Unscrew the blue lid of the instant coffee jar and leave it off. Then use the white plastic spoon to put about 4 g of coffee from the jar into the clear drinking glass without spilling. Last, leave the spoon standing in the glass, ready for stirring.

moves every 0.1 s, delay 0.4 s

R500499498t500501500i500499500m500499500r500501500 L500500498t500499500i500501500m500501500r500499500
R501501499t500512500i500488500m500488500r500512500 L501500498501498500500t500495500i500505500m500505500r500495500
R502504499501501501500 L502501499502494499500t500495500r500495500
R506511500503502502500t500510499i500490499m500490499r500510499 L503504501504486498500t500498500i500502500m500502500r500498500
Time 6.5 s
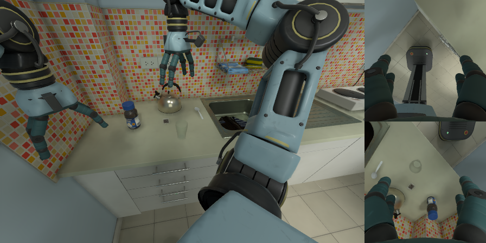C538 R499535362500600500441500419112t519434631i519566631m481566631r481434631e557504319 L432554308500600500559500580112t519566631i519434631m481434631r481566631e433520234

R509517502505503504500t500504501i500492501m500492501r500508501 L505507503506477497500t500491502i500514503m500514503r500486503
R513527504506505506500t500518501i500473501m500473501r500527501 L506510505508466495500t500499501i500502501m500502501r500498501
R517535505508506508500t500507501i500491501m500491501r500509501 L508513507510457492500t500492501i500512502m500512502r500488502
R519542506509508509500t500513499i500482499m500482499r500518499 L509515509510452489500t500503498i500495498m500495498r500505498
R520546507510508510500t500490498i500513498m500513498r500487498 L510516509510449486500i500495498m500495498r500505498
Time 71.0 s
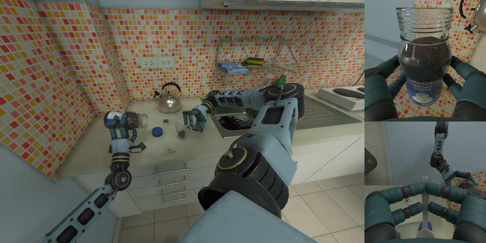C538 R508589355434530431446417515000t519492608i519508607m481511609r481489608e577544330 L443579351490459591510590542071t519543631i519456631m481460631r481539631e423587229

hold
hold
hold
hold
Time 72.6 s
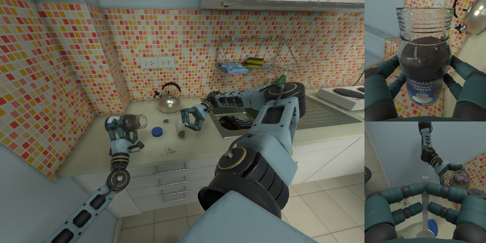C538 R503586357425523438442431543000t519492608i519508607m481511609r481489608e578543329 L440585351484479597537589525071t519543631i519456631m481460631r481539631e422590226

R489494510483513493500 L500514499488509473500e489487499
R490495511483513493500 L501513499488510473500
R491496512483513493500 L502512499488511473500
R492498513483513494500 L502511499489511473500
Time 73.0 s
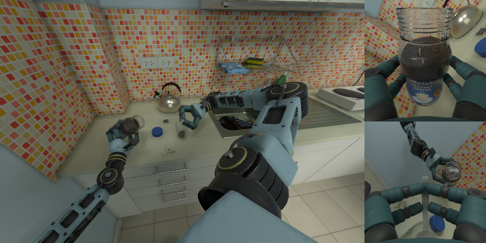C538 R499584360418519446445448565000t519492608i519508607m481511609r481489608e578542329 L439592352491499600566575507071t519543631i519456631m481460631r481539631e419588225

R493501513483512494500 L503509499490511473500
R494507514482512494500 L504508499492512473500
R495513515482513494500 L504507499493512473500
R496518514483513495500 L503506499495512475500
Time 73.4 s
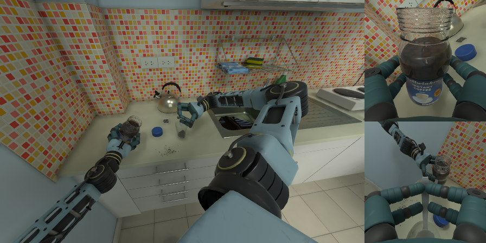C538 R495583365412516455452467581000t519492608i519508607m481511609r481489608e578542329 L440597352505514599586550488071t519543631i519456631m481460631r481539631e415582224

R497520512485511496500 L503506500496510478500
R498519508490508497500 L502509499497508483500
R500517504 L502513499498506488500
R500514501498502500500 L501513498
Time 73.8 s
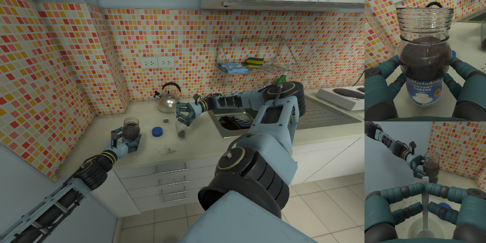C538 R493586371407514465463489592000t519492608i519508607m481511609r481489608e577543330 L442601353524518595594519472071t519542631i519456631m481460631r481539631e413576226

R500511499 L501512498
L501507498
L501503498500500500500
hold
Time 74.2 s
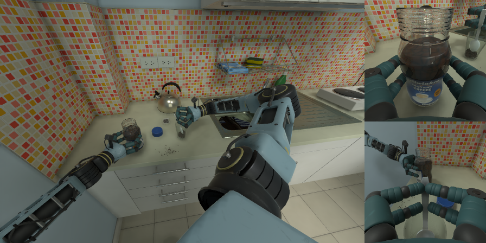C539 R493593373405513470469498595000t519492608i519508607m481511609r481489608e576546331 L443605353535516592593503464071t519542631i519456631m481460631r481539631e415575228

hold
hold
hold
hold
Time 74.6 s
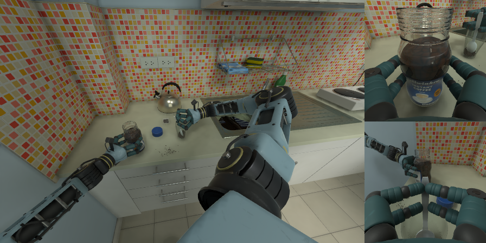C538 R493594374405512470470498595000t519492608i519508607m481511609r481489608e575547332 L443607353535516592593502464071t519542631i519456631m481460631r481539631e416577228

hold
hold
hold
hold
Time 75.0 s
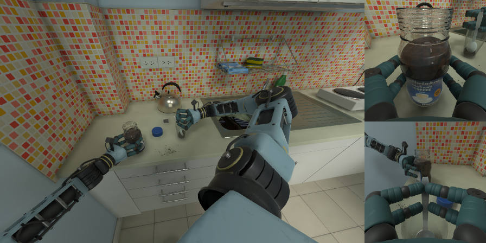C538 R493594374405512470470498595000t519492608i519508607m481511609r481489608e575547332 L443607353535516592593502464071t519542631i519456631m481460631r481539631e416577228

hold
hold
hold
hold
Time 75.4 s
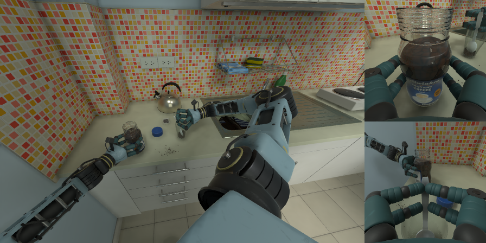C538 R493594374405512470470498595000t519492608i519508607m481511609r481489608e575547332 L443607353535516592593502464071t519542631i519456631m481460631r481539631e416577228

hold
hold
hold
hold
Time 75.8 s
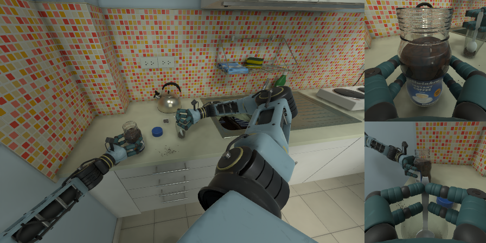C538 R493594374405512470470498595000t519492608i519508607m481511609r481489608e575547332 L443607353535516592593502464071t519542631i519456631m481460631r481539631e416577228

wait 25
Rt500499500i500501501m500498499r500502499
Rt500491505i500509506m500505504r500495504
Rt500478510i500522511m500518509r500481510
Rt500473511i500528512m500525511r500475511
Rt500480507i500522508m500521508r500479508
Rm500513503r500486503
Rr500494501
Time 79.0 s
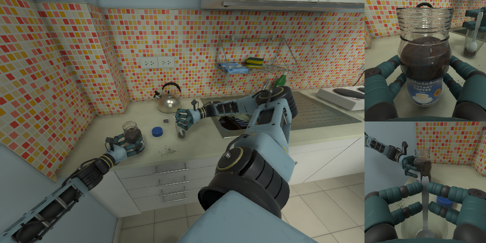C538 R493594374405512470470498595017t519482613i519516612m481517613r481483612e575547332 L443607353535516592593502464071t519542631i519456631m481460631r481539631e416577228

hold
hold
hold
hold
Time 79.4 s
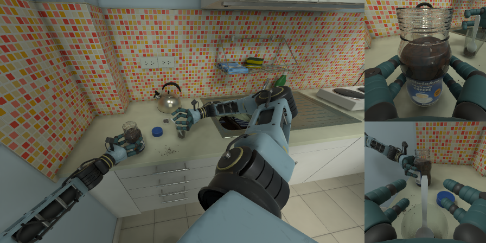C538 R493594374405512470470498595058t519463620i519537620m481537620r481462620e575547332 L443607353535516592593502464071t519542631i519456631m481460631r481539631e416577228

hold
R502499498
R505499499
R510498501
R518497504
R526494507
R531488509
R533480509
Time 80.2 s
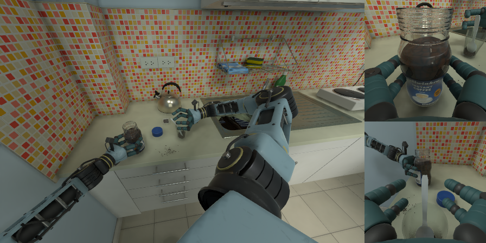C538 R495594374405512470470498595059t519463620i519537620m481538620r481462620e575547332 L443607353535516592593502464071t519542631i519456631m481460631r481539631e416577228

R531473508
R526470506
R519475504
R512482501
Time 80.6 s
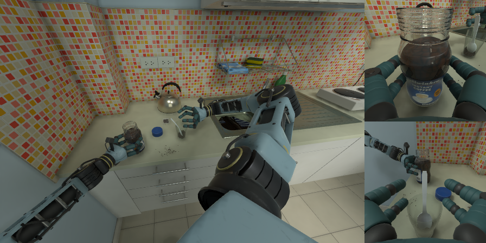C539 R504591377405512470470498595059t519463620i519537620m481538620r481462620e576544331 L443607353535516592593502464071t519542631i519456631m481460631r481539631e416577228

R506490500
R503495499
R501498499500500500500
hold
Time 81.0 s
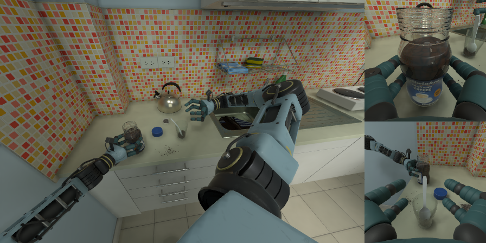C538 R511583379405513470470498595059t519463620i519537620m481538620r481462620e578541329 L443607353535516592593502464071t519542631i519456631m481460631r481539631e416577228

hold
hold
hold
hold
hold
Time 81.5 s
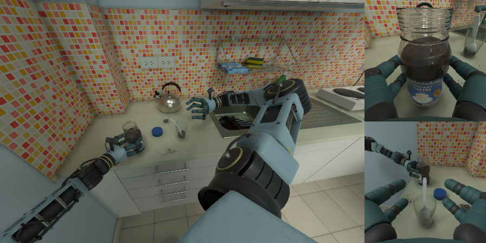C538 R512582380405513470470498595059t519463620i519537620m481538620r481462620e578540328 L443607353535516592593502464071t519542631i519456631m481460631r481539631e416577228

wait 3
Rt500499500i500501500m500501500
Rt500494505i500506505m500506505r500495505
Rt500484510i500516510m500515510r500485510
Rt500478509i500523510m500523510r500477510
Rt500482506i500521507m500520507r500479507
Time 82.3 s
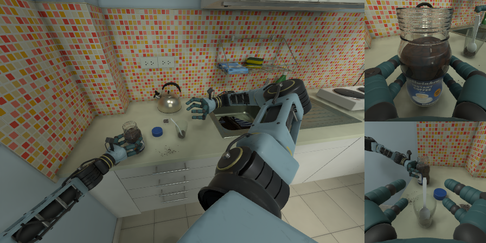C538 R512582380405513470470498595059t519463620i519537620m481538620r481462620e578540329 L443607353535516592593502464071t519542631i519456631m481460631r481539631e416577228

Rt500489502i500514502m500514502r500486502
Rt500494500
Rm500503500
hold
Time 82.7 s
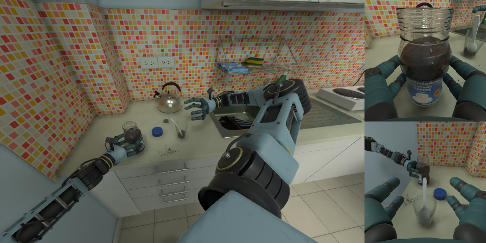C538 R512582380405513470470498595104t519440631i519560631m481559631r481441631e578540329 L443607353535516592593502464071t519542631i519456631m481460631r481539631e416577228

hold
hold
R498496496503500500500t500506500i500494500m500494500r500506500
R495493494507500499500t500512500i500488500m500488500r500512500
R488486490515500498500t500512500i500488500m500488500r500512500
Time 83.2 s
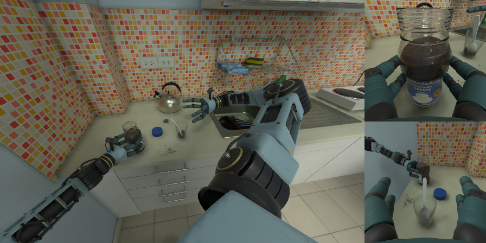C538 R512582380405513470470498595112t519434631i519566631m481566631r481434631e578540329 L443607353535516592593502464071t519542631i519456631m481460631r481539631e416577228

R482480486522500497500t500511500i500489500m500489500r500511500
R475472481530499495500t500504501i500495501m500494501r500506501
R470467478536497494500t500516500i500475500m500475500r500525500e511473475
R466465476539494492500t500501500i500498500m500498500r500501500
R464467476541492491500t500514499i500479498m500479498r500521498
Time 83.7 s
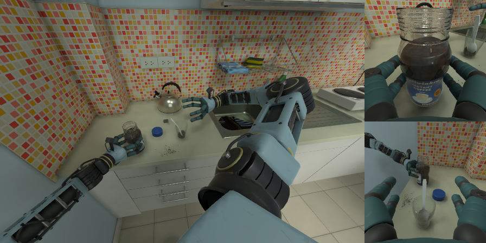C539 R508579377406518473470485594090t519448631i519553631m481554631r481447631e579536325 L443607353535516592593502464071t519542631i519456631m481460631r481539631e416577228

R463472476542489489500t500495499i500508499m500508499r500492499
R462478477543487488500i500508499m500508499
R463485480541486488500
R465492482538486489500
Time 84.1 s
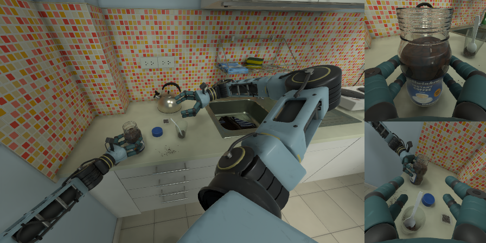C538 R498570372409535479464455581070t519456632i519542632m481542632r481458632e582526317 L443607353535516592593502464071t519542631i519456631m481460631r481539631e416577228

R466497484536485489500
R467502485535485488500
R466506485535483487500
R465508485535482485500
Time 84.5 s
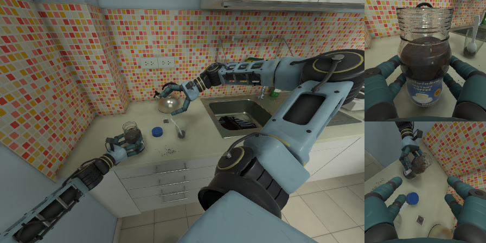C538 R484564365419558489444428541079t519452631i519547631m481547631r481453632e580519314 L443607353535516592593502464071t519542631i519456631m481460631r481539631e416577229

R464510485533480484500e464477507
R464512485532478482500e462482512
R464512486530476481500e460489517
R464512487528475480500e457492519
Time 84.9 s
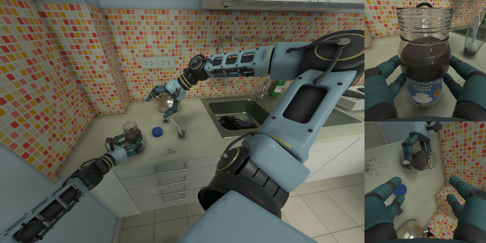C538 R473566361430572502428430498080t519452631i519548631m481548631r481452631e572511314 L443607353535516592593502464071t519542631i519456631m481460631r481539631e416577228

R464512487526475479500e453495520
R465512487524475478500e451499520
R468511488521477480500e454503519
R473509489517480483500e459506517
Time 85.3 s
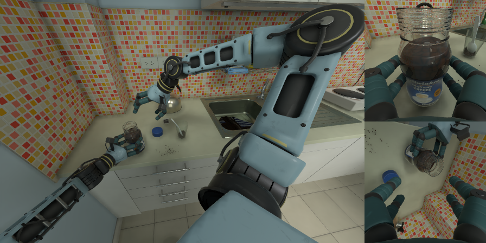C538 R463570357444582512421452461080t519452631i519548631m481548631r481452631e558505318 L443607353535516592593502464071t519542631i519456631m481460631r481539631e416577229

R481506492512485487500e469506513
R488503494507490491500e478505509
R494501496
hold
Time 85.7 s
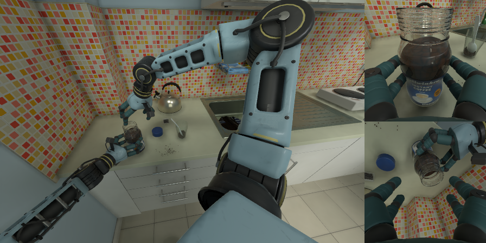C538 R451574353462590522429487430080t519452631i519548631m481548631r481452631e543505324 L443607353535516592593502464071t519542631i519456631m481460631r481539631e416577229

R500500498501499500500
hold
hold
hold
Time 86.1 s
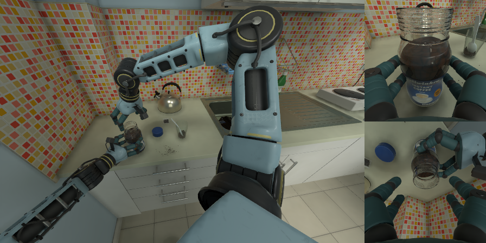C538 R447576352469592525437500422080t519452631i519548631m481548631r481452631e538506326 L443607353535516592593502464071t519542631i519456631m481460631r481539631e416577229

R497508501t500505500i500496500m500495500r500504500e494508508
R493518504e491514514
R492525505t500505500i500496500r500504500e490518517
R494525504t500505500i500496500m500495500r500504500e491519516
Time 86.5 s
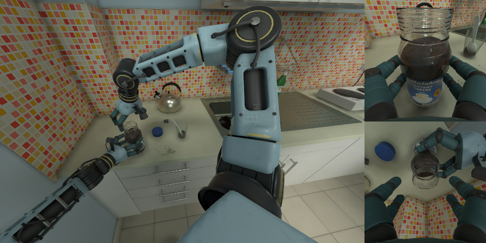C538 R447576352468591526438500422080t519452631i519548631m481548631r481452631e538506326 L443607353535516592593502464071t519542631i519456631m481460631r481539631e416577229

R497521501t500505500i500495500m500495500r500504500e495516513
R500516499t500505500m500495500r500504500e497513510
R500509498t500505500i500495500m500495500r500504500
Rt500505500i500495500m500495500r500504500
